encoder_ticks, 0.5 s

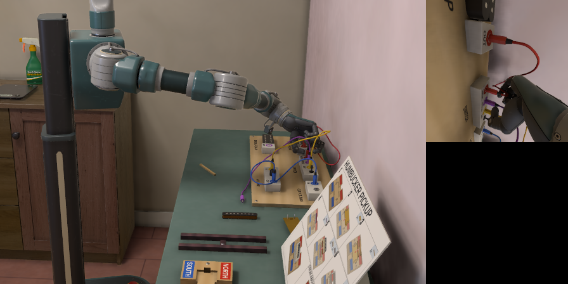R joints 83 22 -107 75 29 -94 44, 667 -209 64, -6 -84 -53, 100 -5 -3, 13, tips 18 27 106, 17 67 108, 6 44 74, -10 40 66, -21 39 60. Torso joints 642. Base. Camera 1 -1805 713, 20 92 -34, 98 -21 2
2994,2301,834,2902,2374,974,2553,13,18,27,106,17,67,108,6,44,74,-10,40,66,-21,39,60,642,0,0,2048

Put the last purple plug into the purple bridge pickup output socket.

3092,2373,860,3023,2459,969,2410,13,18,27,106,17,66,107,6,44,74,-10,40,66,-21,39,59,645,0,0,2048
